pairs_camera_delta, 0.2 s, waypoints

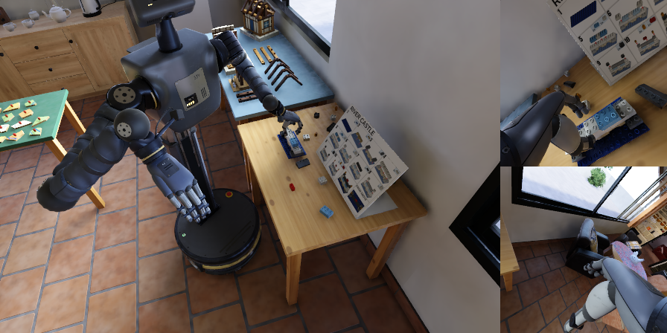R -151 81 731, 8 68 73, 74 45 -50, 96, tips 15 -12 123, 21 106 124, 4 106 125, -13 107 122, -28 104 102. L 213 -173 1495, 8 69 72, -97 22 -10, 41, tips 15 -18 124, 24 -73 125, 6 -74 125, -10 -42 57, -22 -41 51. Base. Camera 1075, -8 -68 -73

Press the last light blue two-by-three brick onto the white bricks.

R: position x=+0 y=+0 z=+0 | L: position x=+9 y=-37 z=-22 rotation rx=-0.5 ry=-5.1 rz=-5.3 grip=+12 thumb thumb_x=+0 thumb_y=+5 thumb_z=+0 index index_x=+0 index_y=-7 index_z=+0 middle middle_x=+0 middle_y=-7 middle_z=+0 ring ring_x=+0 ring_y=+2 ring_z=+4 little little_x=+1 little_y=+2 little_z=+3
